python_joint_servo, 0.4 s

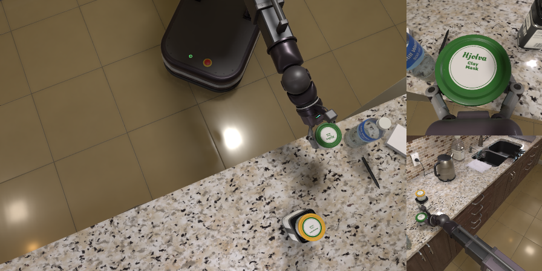R joints -41 85 81 28 -33 148, 629 568 1066, 46 74 -49, 85 -53 0, 61. Torso joints 662. Camera 945 330 2020, -20 -8 -98, -38 92 0
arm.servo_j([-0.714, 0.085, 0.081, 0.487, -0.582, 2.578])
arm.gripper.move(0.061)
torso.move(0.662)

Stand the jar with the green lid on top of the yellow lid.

arm.servo_j([-0.715, 0.086, 0.083, 0.468, -0.598, 2.593])
arm.gripper.move(0.053)
torso.move(0.698)
